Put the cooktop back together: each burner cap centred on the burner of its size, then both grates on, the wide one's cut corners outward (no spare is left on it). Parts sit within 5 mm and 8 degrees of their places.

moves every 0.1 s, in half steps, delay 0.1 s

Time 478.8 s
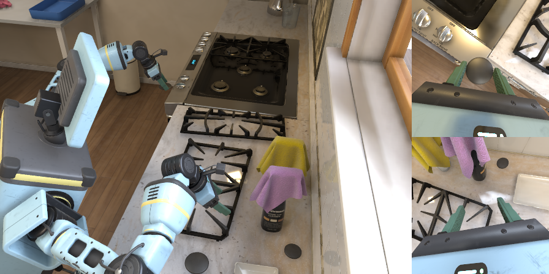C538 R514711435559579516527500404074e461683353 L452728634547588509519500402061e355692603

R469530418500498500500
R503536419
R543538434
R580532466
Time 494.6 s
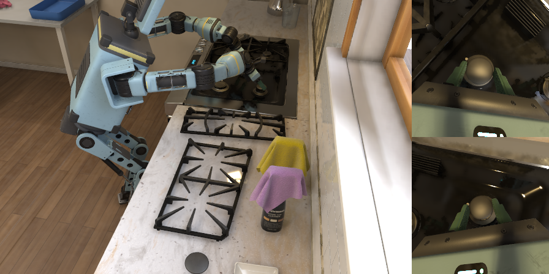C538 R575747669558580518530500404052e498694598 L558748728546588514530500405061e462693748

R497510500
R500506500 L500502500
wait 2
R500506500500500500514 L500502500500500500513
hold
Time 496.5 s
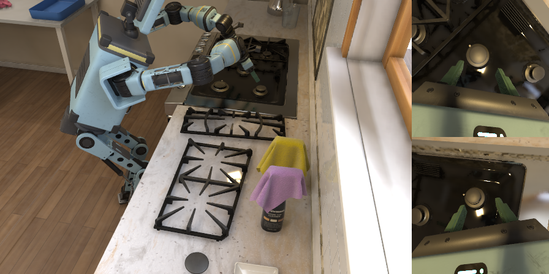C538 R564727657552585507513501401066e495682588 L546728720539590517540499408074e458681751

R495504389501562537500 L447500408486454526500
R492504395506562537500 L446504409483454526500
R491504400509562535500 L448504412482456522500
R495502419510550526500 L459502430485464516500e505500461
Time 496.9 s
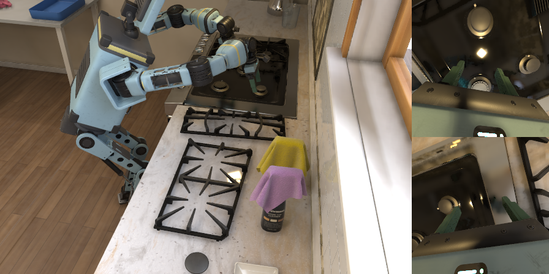C538 R563728634527596492468501405094e494681584 L535728701516597515568500427071e462680737

R496500442508536517500 L469500447488474511500e504496472
R496500469504520510500 L484500474493486507500
hold
hold
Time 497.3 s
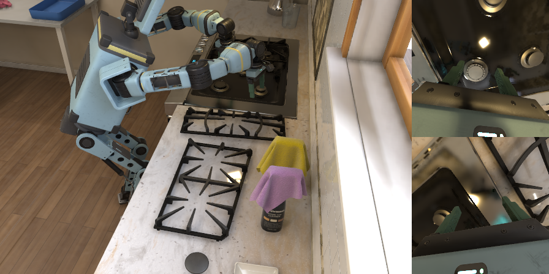C538 R562728623514599492447500415094e494682581 L529728691507599510579500439071e463680730

hold
L500500500 B499499500
B495497497
B486493491
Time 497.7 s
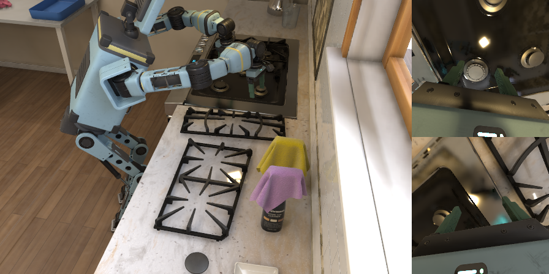C538 R562728623514599491447500415094e494683581 L529728691507599510579500439071e463680730

B475487484
B464482478
B456478473
R497498497 B450475469
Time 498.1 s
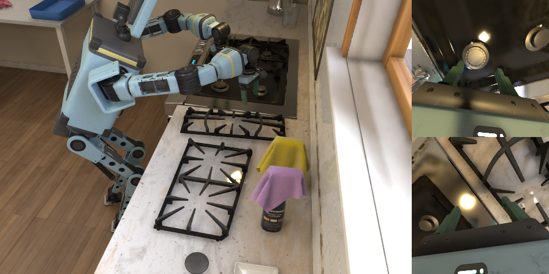C538 R550728605513599491442500418094e483682569 L521728675508599509576500435071e458680719

B445472466
B441471464
B440471463
B441471463
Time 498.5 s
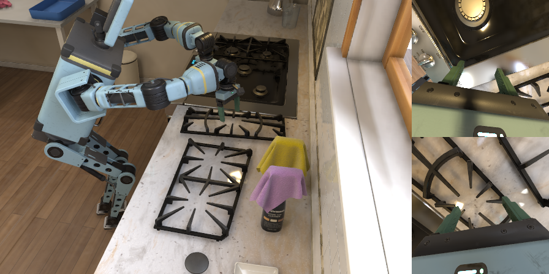C538 R523728571512599489434500425094e454683543 L502728643509599509569500427071e444680695

B445473465
B451475469
B456478473
B465482478
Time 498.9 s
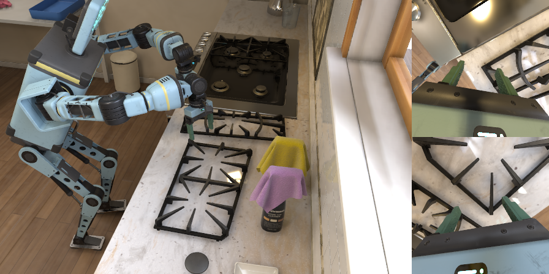C538 R494728540511599488427500432094e421683519 L480728614510599508561500421071e428680671

B474487484
B484492490
hold
B504497497
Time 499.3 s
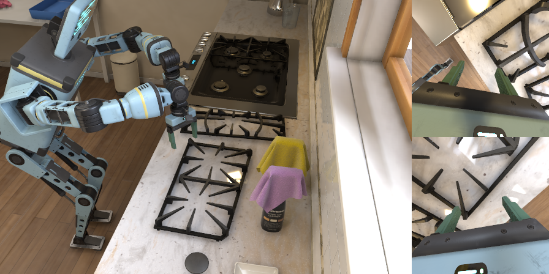C538 R480728528511599488424500435094e403683508 L469728602510599507558500418071e418680660

B511492494
B517486490
B523481486
B528477482
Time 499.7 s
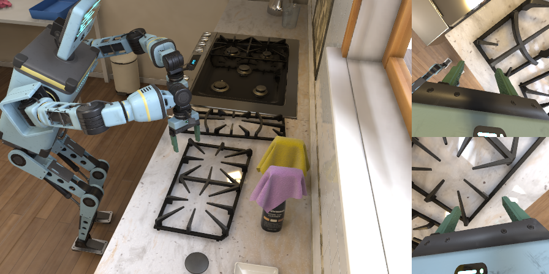C538 R484728521510599487423500436094e405682503 L474728596510599507556500417071e423680655

B533472479
B537469477
B541466475
B544464473
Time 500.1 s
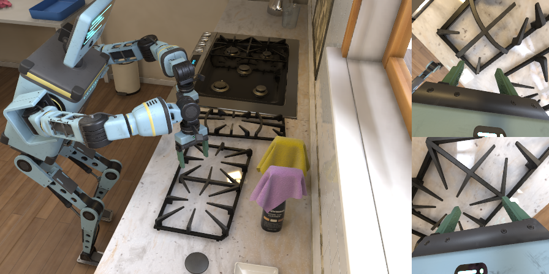C538 R492728497510599487419500442094e412682486 L487728572511599506550500414071e438680636

B545462472
B546462471
B546462471
B545463472
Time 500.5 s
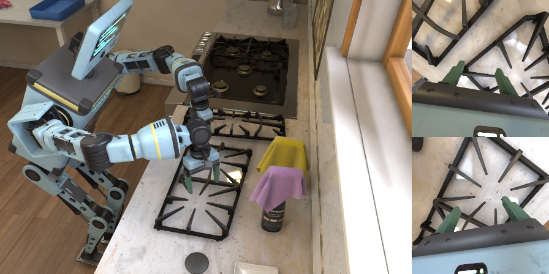C538 R500728465508599486414500449094e419683461 L502728540511599505543500410071e458680609

B542465474
B540467475
B536471478
B531475481
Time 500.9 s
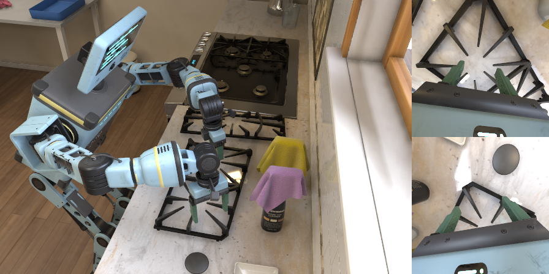C538 R505728435507599486410500456094e425683437 L513728510511599505536500407071e475680581

B526479484
B520484487
B514489491
B508494496
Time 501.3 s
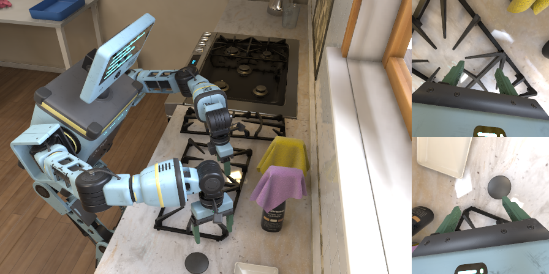C538 R507728418506599485409500460094e427683422 L518728492511599504531500405071e485680563

hold
hold
hold
hold
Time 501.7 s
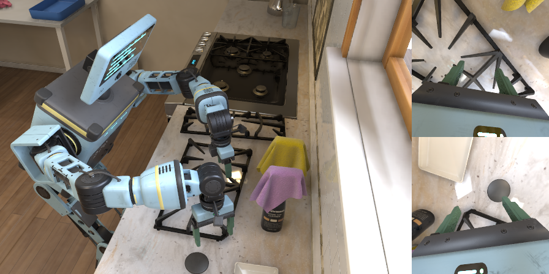C538 R507728417506599485408500460094e427683419 L519728491512599504531500405071e486680560

hold
hold
hold
hold
R484500491505510503500 L483500496498494504500
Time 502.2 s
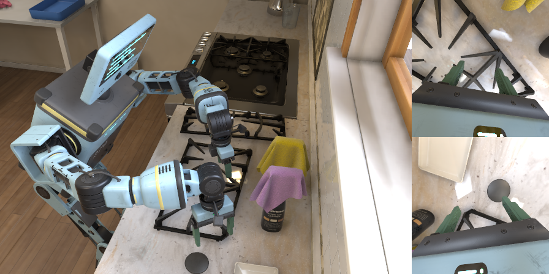C538 R507728416506599485408500460094e427683419 L519728491512599504531500405071e486680560

R464502478512524505500 L462502494497486508500
R444512467518536505500 L440504487495476512500
R437524465522540504500 L430510485492472515500
R455536473517528504500 L447520489495480512500
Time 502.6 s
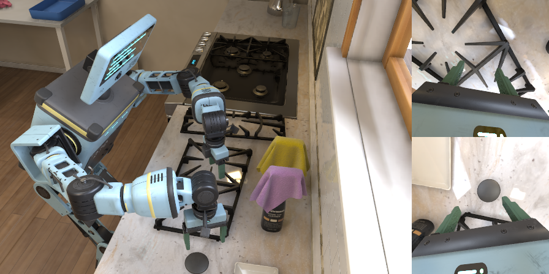C538 R499730411501600494402500478094e423684415 L510729488505600502543500410071e486680561

R481540488507512502500 L473528494498490507500
R497528500 L490522498
L499508501499498501500
hold
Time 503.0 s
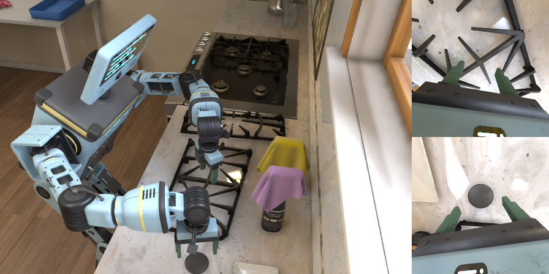C538 R495736409500600500401500487094e418688410 L504733487500600500549500413071e488683562

hold
R500520500 L500522500
R501542501 L501546501e505514503
R499556501 L503558503501500501500
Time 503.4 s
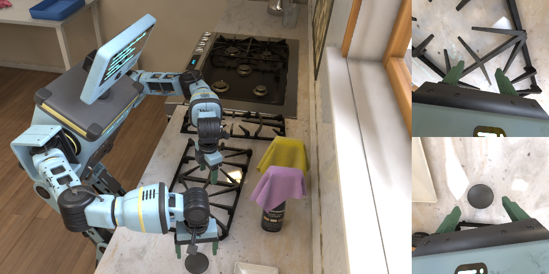C538 R495739409500600500401500487094e418688410 L504736487500600500550500413071e488684562

R499552501 L501554501
R499540501 L500542500
R500522500 L500526500
R500510500
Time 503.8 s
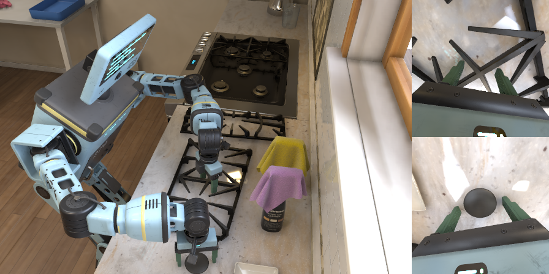C538 R495749409500600500401500487094e417693409 L504746488499600500550501413071e489689563

hold
L500500500
hold
R500502500501500501465 L500500500500500500460
L500500500500500500460
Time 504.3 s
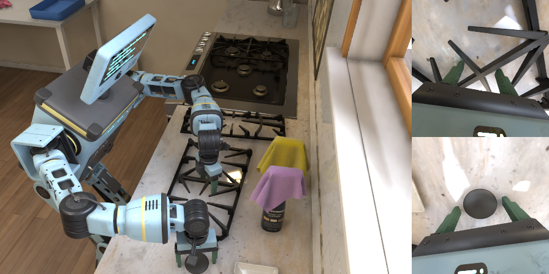C538 R495749409500600500401500487094e417693409 L504747488499600500550501413071e490689563

L500500500500500500460
L500500500500500500460
hold
hold
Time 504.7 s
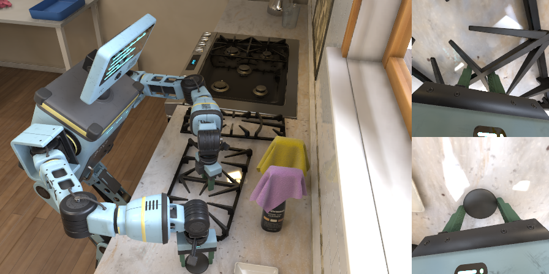C538 R495749409500600500401500488072e417694409 L504747488499600500549501413034e490689563

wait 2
R500486500 L504494499
R500468500 L504490499
R500436503500498500500 L504484499
R491414508500492500500 L504478499
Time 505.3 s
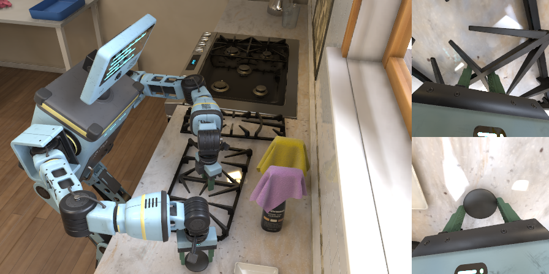C538 R494745409500600500401500487072e417692409 L504747488499600500549501413033e490689563

R470414527500476500500e472456493 L504474499
R448432544500460500500 L500468500
R442458546500456500500 L497456500
R450484540500462500500 L497442503
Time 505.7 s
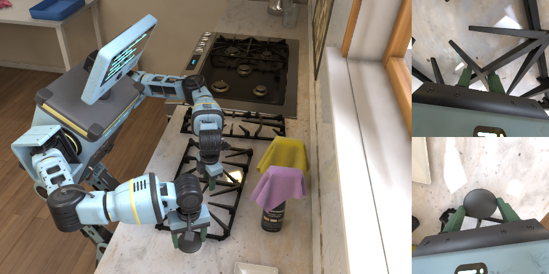C538 R488729415500600500406500467072e412685407 L505747488499600501550501413033e490689563

R470498524501478501500 L495426515
L494400535e501448534
R497498503 L491406567e510450566
L488430594e517460594
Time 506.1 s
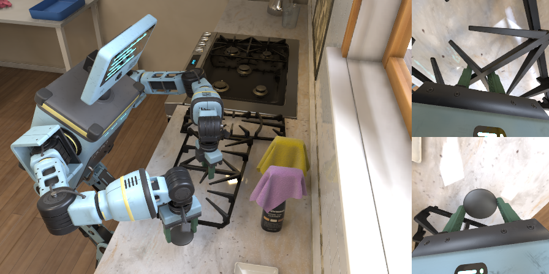C538 R483728419499600500411499454072e408684405 L504733493499600500550500413033e490683567

L484462611e518476610
L487472611e512486607
L486478604e506492599
L485480597e499492592
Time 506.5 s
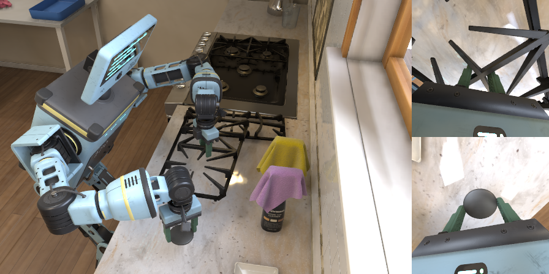C538 R483728420499600500411499455072e408684405 L501729516500600499550499413033e494679590

L486480577e494492575
L490480555e494496551
L496480525e494490524
Le495490507
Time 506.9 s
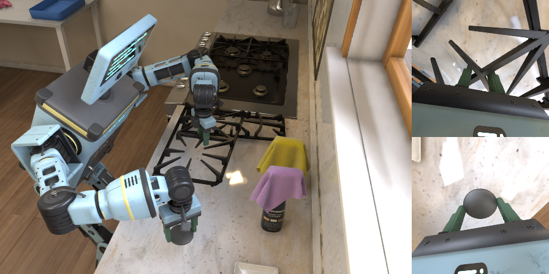C538 R483728420499600500411499455072e408684405 L499729531499600500550500413033e494680606

L497480497
hold
hold
hold
R496496501 L496480501
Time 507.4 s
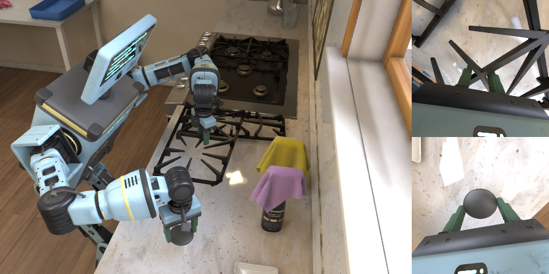C538 R483728419499600500411499455072e408684405 L499728531499600500550500413033e494679607

R494496503 L496478501
L496478501
hold
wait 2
B500502503
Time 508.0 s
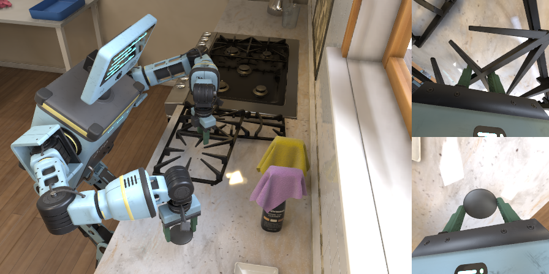C538 R482728420499600500411499455072e407684405 L499728531499600500550500413033e494679607

B500505509
B499509517
B499514524
B499517530
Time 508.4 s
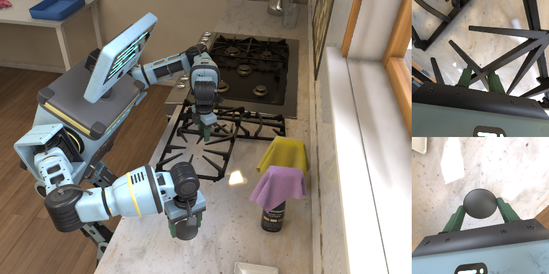C538 R487728426499600500413500452072e411684408 L500728537499600500553500415033e493679612

B498521536
B498524542
B497527547
B497529552
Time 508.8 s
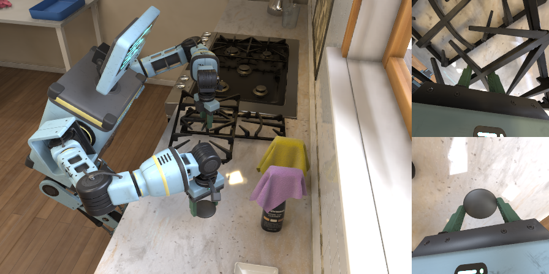C538 R502728448499600500419499442072e428684420 L502728561499600500562500422033e487679632

B497531556
B497533560
B496535564
B496536565
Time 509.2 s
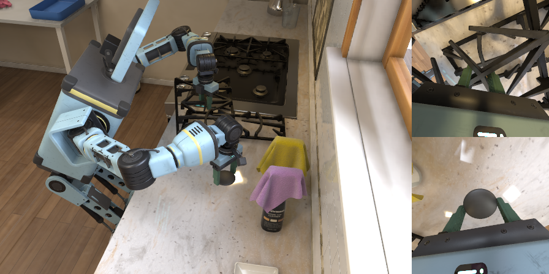C538 R520728485499600500430499429072e450684444 L500728596499600500575500434033e473679662

B496538567
B495539568
B495539569
B496538568
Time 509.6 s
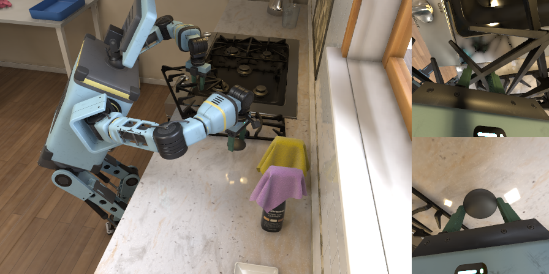C538 R532728532499600500446499416072e472684477 L490728636499600500587500450033e450679696

B496537568
R497498497501500499500 B496536566
B496536564
B496534561
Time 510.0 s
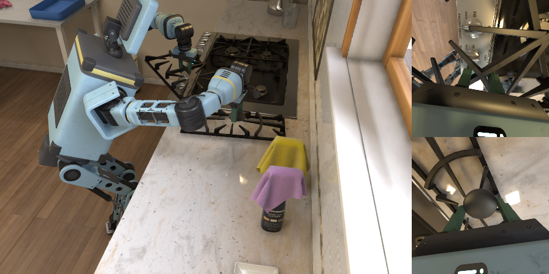C538 R534728579499600500464500407072e487684514 L472728673500600499595500469033e421679724

B496532557
B497529552
B498527548
B498524543
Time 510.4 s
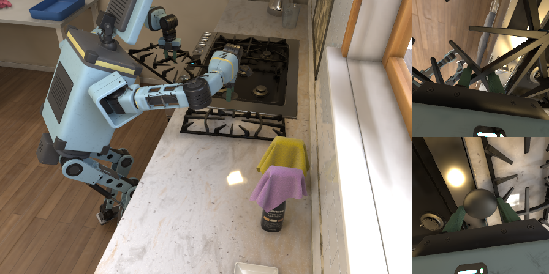C538 R528728618500600500480500402072e493684547 L452728701500600499599500485033e392679742

B498521537
B499518531
B499514525
B499510518
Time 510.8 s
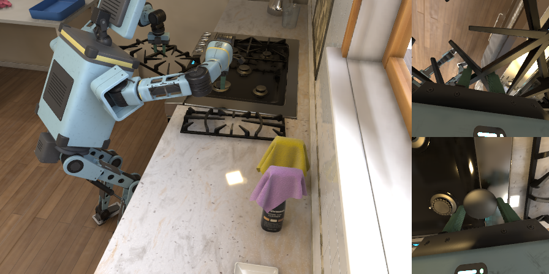C538 R521728643500600500491500400072e494684569 L436728716500600499600500496033e371679752

B500506512
hold
hold
hold
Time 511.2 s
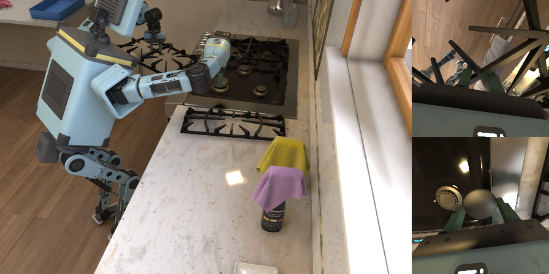C538 R519728649500600500494500400072e494684577 L432728720500600499600500499033e364679755

hold
hold
hold
hold
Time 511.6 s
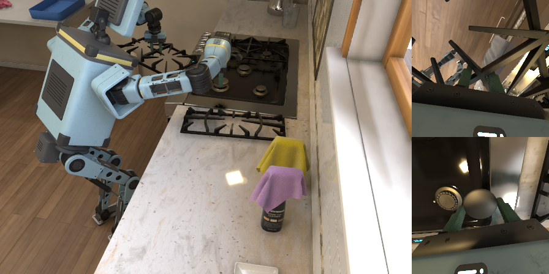C538 R519728649500600500493500400072e494684576 L432728720500600499600500498033e364679754

hold
R499498523500492500500
R500498551500482500500
R500498581500472500500
R500502599501466499500
